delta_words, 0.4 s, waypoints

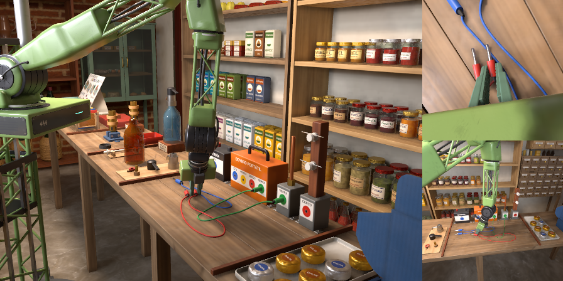R -53 498 1270, -9 91 41, 98 0 21, 13. Base. Camera 501, 0 24 97, 100 0 0

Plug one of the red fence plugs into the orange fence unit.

R right 2 up 18 cw 1 close 13 B500500500
